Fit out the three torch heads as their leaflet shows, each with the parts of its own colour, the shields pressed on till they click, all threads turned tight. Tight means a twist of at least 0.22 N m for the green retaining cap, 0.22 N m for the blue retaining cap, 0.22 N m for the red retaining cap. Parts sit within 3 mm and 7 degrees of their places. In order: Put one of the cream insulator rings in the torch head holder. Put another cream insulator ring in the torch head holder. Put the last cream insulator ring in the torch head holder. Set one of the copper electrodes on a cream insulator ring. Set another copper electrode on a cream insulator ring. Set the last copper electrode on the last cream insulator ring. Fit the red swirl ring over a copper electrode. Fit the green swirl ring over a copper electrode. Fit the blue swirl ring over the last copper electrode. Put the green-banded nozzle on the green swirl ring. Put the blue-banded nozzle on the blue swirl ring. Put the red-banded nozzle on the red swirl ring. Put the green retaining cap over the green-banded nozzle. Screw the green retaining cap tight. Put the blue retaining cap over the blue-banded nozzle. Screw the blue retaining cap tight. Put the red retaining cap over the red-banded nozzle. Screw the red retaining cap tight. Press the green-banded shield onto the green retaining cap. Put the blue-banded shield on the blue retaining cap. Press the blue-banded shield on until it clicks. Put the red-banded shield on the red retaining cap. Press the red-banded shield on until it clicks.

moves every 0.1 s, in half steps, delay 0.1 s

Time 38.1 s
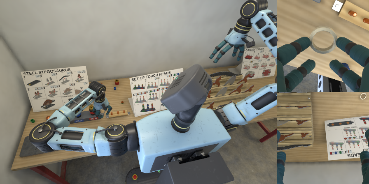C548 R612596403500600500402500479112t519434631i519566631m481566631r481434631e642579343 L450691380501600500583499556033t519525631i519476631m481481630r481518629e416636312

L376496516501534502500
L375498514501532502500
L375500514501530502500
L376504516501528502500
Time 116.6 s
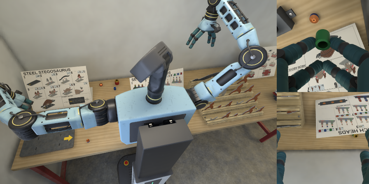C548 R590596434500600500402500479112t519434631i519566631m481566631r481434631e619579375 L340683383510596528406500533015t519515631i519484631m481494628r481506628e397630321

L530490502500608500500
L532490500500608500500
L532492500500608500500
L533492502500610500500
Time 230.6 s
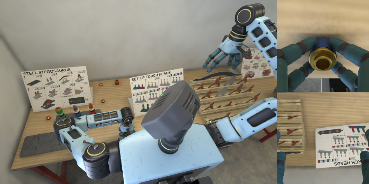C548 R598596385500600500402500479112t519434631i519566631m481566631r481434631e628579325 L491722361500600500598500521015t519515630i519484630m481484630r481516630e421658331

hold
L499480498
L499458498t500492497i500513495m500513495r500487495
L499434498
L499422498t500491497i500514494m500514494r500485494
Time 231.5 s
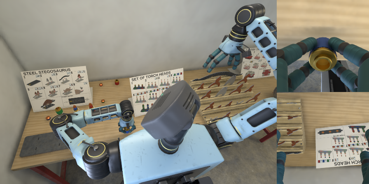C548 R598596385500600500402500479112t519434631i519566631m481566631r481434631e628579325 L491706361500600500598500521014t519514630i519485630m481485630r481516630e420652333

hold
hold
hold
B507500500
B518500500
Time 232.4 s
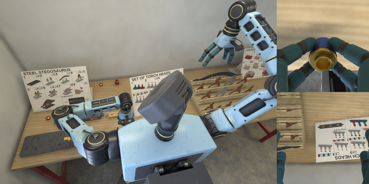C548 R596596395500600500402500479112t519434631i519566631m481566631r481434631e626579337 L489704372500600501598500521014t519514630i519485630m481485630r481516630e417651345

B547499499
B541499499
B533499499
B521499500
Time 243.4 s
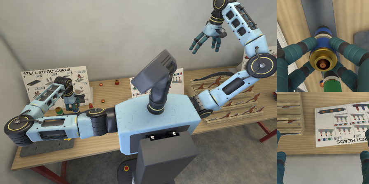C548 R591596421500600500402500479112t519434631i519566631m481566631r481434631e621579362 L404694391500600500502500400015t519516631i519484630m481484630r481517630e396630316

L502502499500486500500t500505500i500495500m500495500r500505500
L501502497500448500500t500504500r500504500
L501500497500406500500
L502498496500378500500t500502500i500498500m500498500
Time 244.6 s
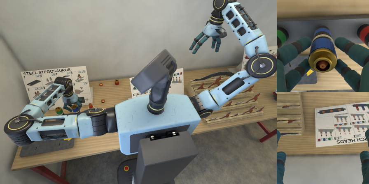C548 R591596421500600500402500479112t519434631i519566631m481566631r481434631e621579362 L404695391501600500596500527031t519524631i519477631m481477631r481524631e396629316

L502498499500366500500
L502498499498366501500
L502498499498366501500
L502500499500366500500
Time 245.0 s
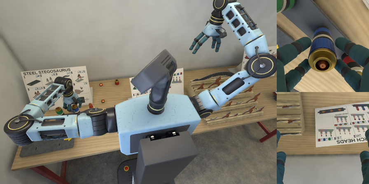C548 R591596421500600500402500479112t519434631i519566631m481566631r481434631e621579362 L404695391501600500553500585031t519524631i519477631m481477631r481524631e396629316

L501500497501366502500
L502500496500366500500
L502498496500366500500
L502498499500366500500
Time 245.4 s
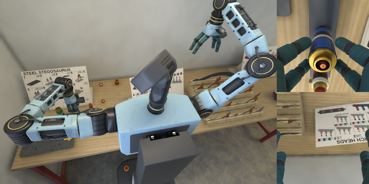C548 R591596421500600500402500479112t519434631i519566631m481566631r481434631e621579362 L404695391500600500473500596031t519524631i519477631m481477631r481524631e396629316

L502498499500366500500
L502498499500366500500
L502498499500366500500e497508502
L501500497500366500500
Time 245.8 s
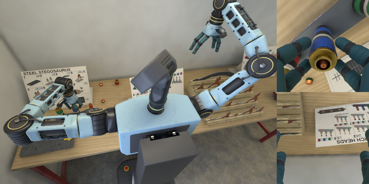C548 R591596421500600500402500479112t519434631i519566631m481566631r481434631e621579362 L404695391500600500407500536031t519524631i519477631m481477631r481524631e396629316

L502498499500366500500
L501500497499366498500
L502498499500366500500
L502498499500366500500
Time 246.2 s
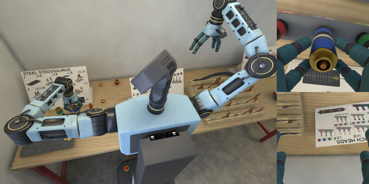C548 R591596421500600500402500479112t519434631i519566631m481566631r481434631e621579362 L404695391500600500411500455031t519524631i519477631m481477631r481524631e396630316

L502498499500376500500
L501500497500416500500
hold
hold
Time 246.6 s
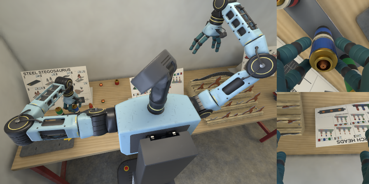C548 R591596421500600500402500479112t519434631i519566631m481566631r481434631e621579362 L404695391500600500457500410031t519524631i519477631m481477631r481524631e396630316

hold
hold
Lt500493500i500507500m500505500r500493500
L502498499500502500500t500489500i500510500r500489500
Lt500493500i500505500m500505500r500495500
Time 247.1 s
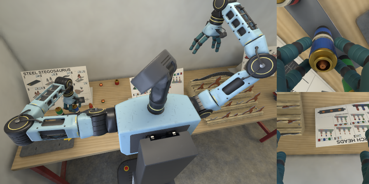C548 R591596421500600500402500479112t519434631i519566631m481566631r481434631e621579362 L404695391500600500459500409028t519523631i519478631m481478631r481523631e396630316

L502498499500510500500t500495500i500505500m500505500r500495500
L502500499500548500500t500501500i500500499m500505500r500501500
L502500499500592500500t500497499i500505498m500504499r500495498
L502500499500622500500t500492497i500513495m500510496r500487495
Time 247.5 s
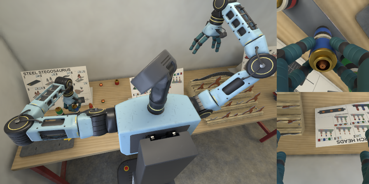C548 R591596421500600500402500479112t519434631i519566631m481566631r481434631e621579362 L404695391500600500444500417018t519517631i519482631m481483631r481518632e396630316

L502498499500632500500t500487495i500519493m500516493r500480492
L502498499500634500500t500487495i500520492m500517492r500479491
L502498499500634500500
L502498499500634500500
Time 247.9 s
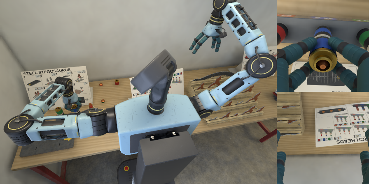C548 R591596421500600500402500479112t519434631i519566631m481566631r481434631e621579362 L404695391500600500401500483013t519514630i519485631m481485630r481515631e396629316

L502498499500634500500
L502496499500634500500
L502496499502634499500
L502496499502634499500
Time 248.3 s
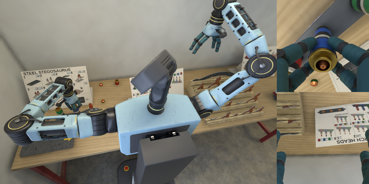C548 R591596421500600500402500479112t519434631i519566631m481566631r481434631e621579362 L404695391500600500421500561013t520514630i519484631m481485630r481515631e396629316

L502496499500634500500
L502496499501634502500e499506498
Re497496495 L502496499501634502500
L502496499502634499500
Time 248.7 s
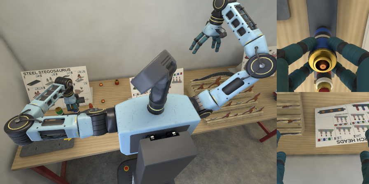C548 R591596421500600500402500479112t519434631i519566631m481566631r481434631e621579362 L404695391500600500482501598013t520514630i519484631m481485630r481515631e396629316

L502496499500634500500
L502496499500634500500
L502496499500636500500
L502496499502636499500
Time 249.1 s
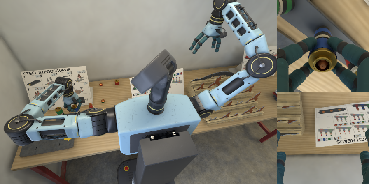C548 R591596421500600500402500479112t519434631i519566631m481566631r481434631e620579361 L404695391500600500560500580013t520513630i519484631m481485630r481515631e396629316

L502496499502634499500
L502496499500634500500e498504501
L502496499500634500500
L502496499500634500500
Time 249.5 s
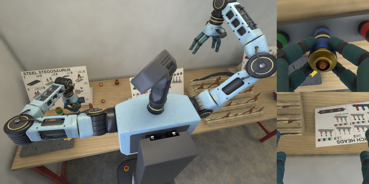C548 R591596421500600500402500479112t519434631i519566631m481566631r481434631e620579361 L404695391500600500600500498013t520514630i519484631m481485630r481515631e396629316

L502496499500634500500
L502496499500634500500
L502496499500634500500
L502496499500634500500
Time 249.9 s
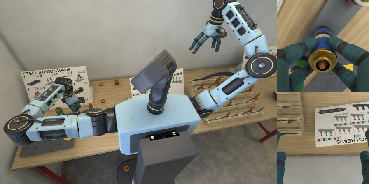C548 R591596421500600500402500479112t519434631i519566631m481566631r481434631e620579361 L404695391500600500566500425013t520514630i519484631m481485630r481515631e396629316

L502496499500626500500
L502496499500588500500
L502496499500544500500
hold
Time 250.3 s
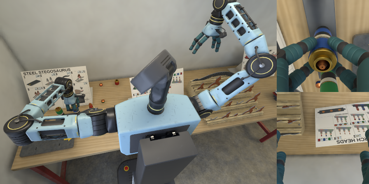C548 R591596421500600500402500479112t519434631i519566631m481566631r481434631e620579361 L404695391500600500504500400013t520514630i519484631m481485630r481515631e396629316

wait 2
Lt499492497i501515494m501512495r501486494
Lt500497499i500505498m500504498r500495498
L502496499500498500500t500501500i500499500m500499500r500501500
L502496499500490500500t500503500i500497500m500497500r500503500
L502496499500452500500t500504500i500495500m500495500r500504500
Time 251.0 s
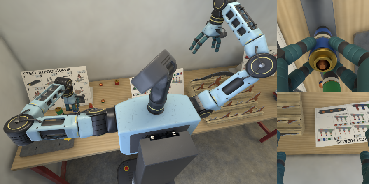C548 R591596421500600500402500479112t519434631i519566631m481566631r481434631e620579361 L404695391500600500502500400015t520515631i519483631m481484630r481517631e396629316

L503496498500408500500t499508500i500493500m500492500r500507500
L503498498500378500500t499508500m500494500
L503500498500368500500t499504500i500497500m500497500r500503500
L501500497500366500500
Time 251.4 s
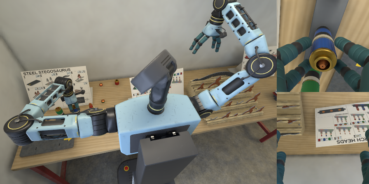C548 R591596421500600500402500479112t519434631i519566631m481566631r481434631e620579361 L404695391500600500555500416031t519524631i519477631m481477631r481523631e396629316

L501498497500366500500
L501498497500366500500
L502498499500366500500
L502500499500366500500
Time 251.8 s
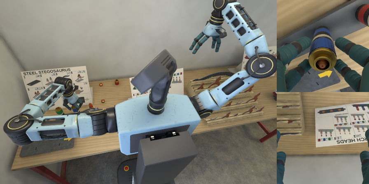C548 R591596421500600500402500479112t519434631i519566631m481566631r481434631e620579361 L404695391500600500597500474031t519524631i519476631m481476631r481524631e396629316

L502500499498366501500
L501498497498366501500
L501498497500368500500
L502498499501368502500
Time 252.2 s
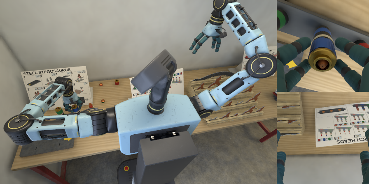C548 R591596421500600500402500479112t519434631i519566631m481566631r481434631e620579361 L404695391500600500578500563031t518524631i519476631m481476631r481524631e396629316

L502498499501366502500
L502498499500366500500
L501500497500366500500
L501500497500366500500
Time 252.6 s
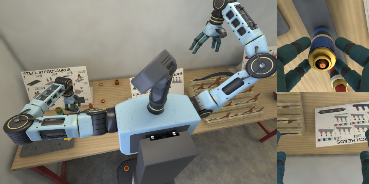C548 R591596421500600500402500479112t519434631i519566631m481566631r481434631e620579361 L404695391500600500517500599031t518524631i519476631m481476631r481524631e396628316

L501498497500366500500
L502498499500366500500
L502498499500366500500
L502498499500366500500
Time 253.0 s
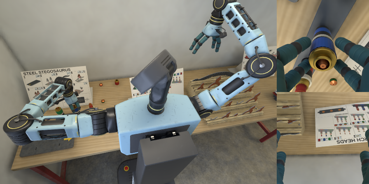C548 R591596421500600500402500479112t519434631i519566631m481566631r481434631e620579361 L404695391500600500431500572031t518524631i519476631m481476631r481524631e396628316

L502498499500366500500
L502500496500366500500e498506501
L502500496500366500500
L502498499500366500500
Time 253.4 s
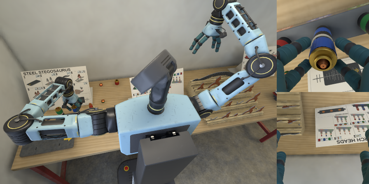C548 R591596421500600500402500479112t519434631i519566631m481566631r481434631e620579361 L404695391500600500400500497031t518524631i519476631m481476631r481524631e396628316

L502498499500366500500
L502500499502366499500
L502500499502374499500
L502498499502412499500
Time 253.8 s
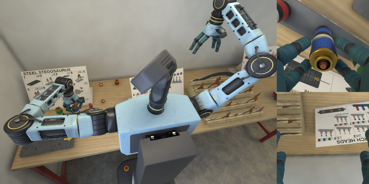C548 R591596421500600500402500479112t519434631i519566631m481566631r481434631e620579361 L404695391500600500435500424031t518524631i519476631m481476631r481524631e396629316

hold
L501498497
L501498497500498500500
hold
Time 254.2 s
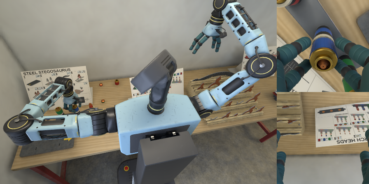C548 R591596421500600500402500479112t519434631i519566631m481566631r481434631e620579361 L404695391500600500459500409031t518524631i519476631m481476631r481524631e396628316

Lt500494500i500506500m500505500r500494500
L502500499500502500500t500498500i500502500m500501500r500498500
Lt500495499i500509498m500508499r500491498
L502500499500504500500t500495500i500505500m500504500r500495500
L501498497500510500500t500496500
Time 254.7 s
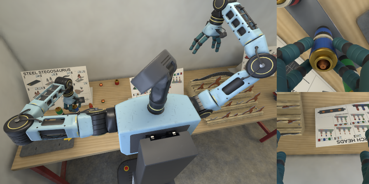C548 R591596421500600500402500479112t519434631i519566631m481566631r481434631e620579361 L404695391500600500458500409024t518520631i519480631m481479630r481520631e396629316

L502498499500548500500t500499501i500499501m500503501r500502501
L502498499500592500500i500501500m500500501r500499500
L502500499500622500500t500495498i500510496m500507497r500490496
L501500497500632500500t500490496i500517493m500513494r500482493
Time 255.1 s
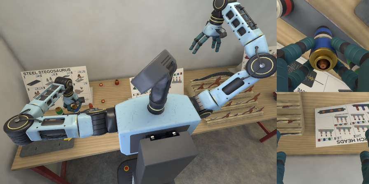C548 R591596421500600500402500479112t519434631i519566631m481566631r481434631e620579361 L404695391500600500436500423019t519518631i519482631m481483631r481519631e396629316

L501498497500632500500t500487494i500519491m500517492r500479491
L502498499500634500500t500489495i500518492r500481492
L502498499501634502500t500490496
L502496499501634502500
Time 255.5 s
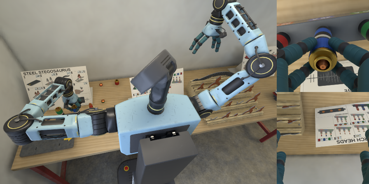C548 R591596421500600500402500479112t519434631i519566631m481566631r481434631e620579361 L404695391501600500400501494014t519515630i519485630m481485630r481516630e396628316

L502496499501634502500m500515494
L502496499500634500500
L502496499500634500500
L502496499500634500500e497508499
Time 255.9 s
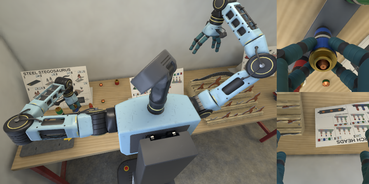C548 R591596421500600500402500479112t519434631i519566631m481566631r481434631e620579361 L404695391500600500428500570014t519514630i519485630m481485630r481515630e396628316

L502496499500634500500
L502496499500634500500
L502496499502634499500
L502496499502634499500
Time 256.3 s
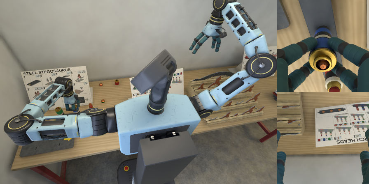C548 R591596421500600500402500479112t519434631i519566631m481566631r481434631e620579361 L404695391500600499513501599013t519514630i519485630m481485630r481515630e396629316

L502496499503634501500
L502496499501634502500
L502496499501634502500
L502496499500634500500
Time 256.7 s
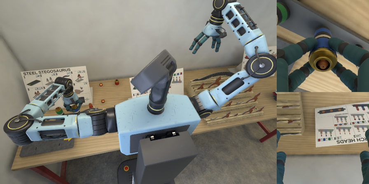C548 R591596421500600500402500479112t519434631i519566631m481566631r481434631e620579361 L404695391500600500582500557013t519514630i519485630m481485630r481515630e396629316

L502496499500634500500
L502496499500634500500
L502496499500634500500
L502496499500634500500
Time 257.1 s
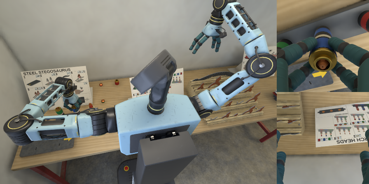C548 R591596421500600500402500479112t519434631i519566631m481566631r481434631e620579361 L404695391500600500597500478013t519514630i519485630m481485630r481516630e396629316

L502496499500634500500
L502496499500634500500t499491497i501518493m501516493r501482492
L502496499499634498500
L502496499499628498500
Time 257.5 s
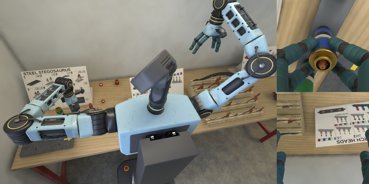C548 R591596421500600500402500479112t519434631i519566631m481566631r481434631e620579361 L404695391500600500558500418013t519514630i519485630m481485630r481516630e396628316

L502496499500588500500
L503496498500544500500
hold
Lt499492497i501514494m501513494r501485493
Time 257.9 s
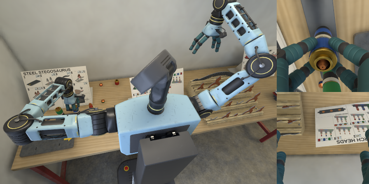C548 R591596421500600500402500479112t519434631i519566631m481566631r481434631e620579361 L404695391500600500502500400013t519515630i519485631m481485630r481516630e396628316

Lt499494498i501511496m501510496r501488495
Li501511496m501510496r501487495
Li501511496m501510496r501487495
L503494498i501511496m501510496r501487495
L503492498
hold
Lt500493497i501514494m501513495r501485494
Lt500491497i501516494m501514494r501483493
Lt499490496i501517493m501516493r501481492
Lt499490496i501517492m501516493r501481492
L503498498i501517492m501516493r501482492
Li501517492m501516493r501482492
hold
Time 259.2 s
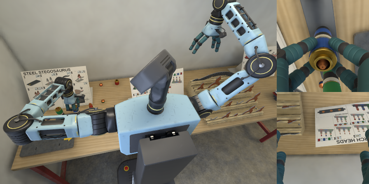C548 R591596421500600500402500479112t519434631i519566631m481566631r481434631e620579361 L404695391500600500502500400014t519515630i519485631m481485630r481516630e396628316

hold
L503494498t500494498i501510496m501510496r501489496
L503492498500498500500t500499500i500502500m500502500r500498500
Lt500502500i500498500m500498500r500502500
L503494498501490502500t500504500i500497500m500496500r500504500
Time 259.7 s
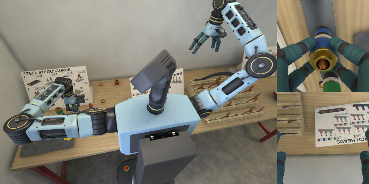C548 R591596421500600500402500479112t519434631i519566631m481566631r481434631e620579361 L404695391501600500502500400016t519516631i519484631m481484630r481517631e396628316

L503494498501452502500t500506500i500494500m500494500r500506500
L503496498500408500500t500507500i500493500m500493500r500506500
L501498497500380500500t500504500i500495500m500495500
L501500497500370500500m500498500r500502500
